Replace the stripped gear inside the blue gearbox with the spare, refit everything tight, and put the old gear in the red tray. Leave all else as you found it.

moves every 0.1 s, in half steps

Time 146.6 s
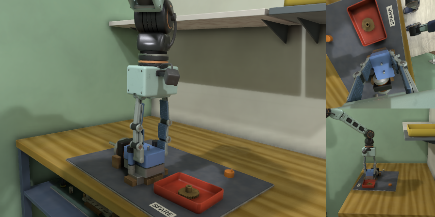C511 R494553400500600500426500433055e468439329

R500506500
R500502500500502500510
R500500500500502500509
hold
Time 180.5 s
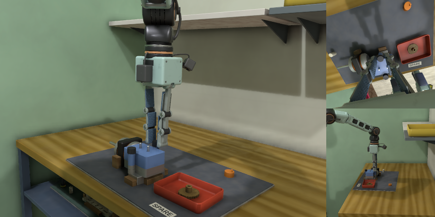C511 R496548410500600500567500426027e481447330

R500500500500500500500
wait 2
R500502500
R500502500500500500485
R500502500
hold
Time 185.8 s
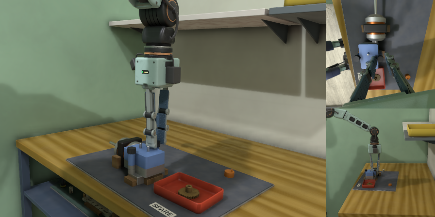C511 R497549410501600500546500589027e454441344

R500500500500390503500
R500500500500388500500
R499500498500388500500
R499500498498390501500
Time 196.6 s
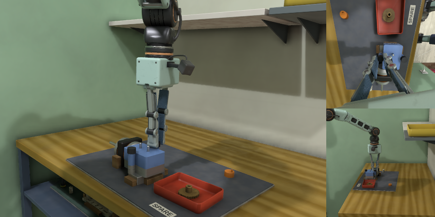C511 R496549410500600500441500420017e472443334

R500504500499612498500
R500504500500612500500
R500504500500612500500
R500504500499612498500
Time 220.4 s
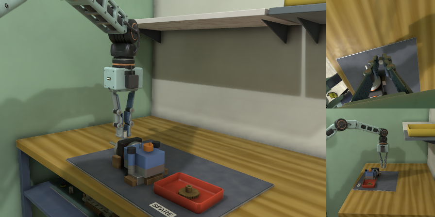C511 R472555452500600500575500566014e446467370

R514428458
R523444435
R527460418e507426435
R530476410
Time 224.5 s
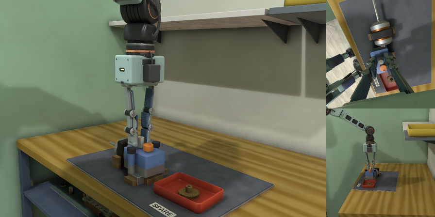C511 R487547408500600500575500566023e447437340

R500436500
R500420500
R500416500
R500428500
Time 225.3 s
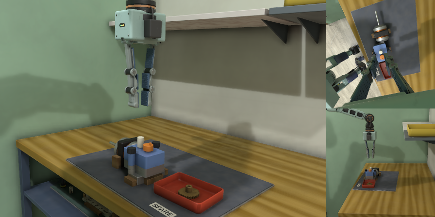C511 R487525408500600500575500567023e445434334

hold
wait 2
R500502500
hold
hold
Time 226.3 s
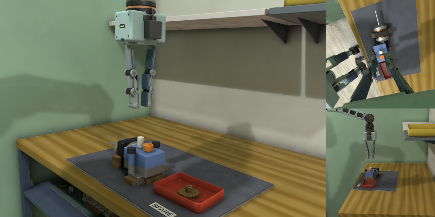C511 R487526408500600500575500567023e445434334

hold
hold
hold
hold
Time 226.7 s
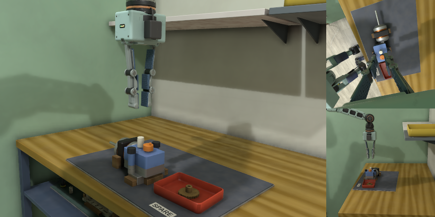C511 R487526408500600500575500567023e445434334

done
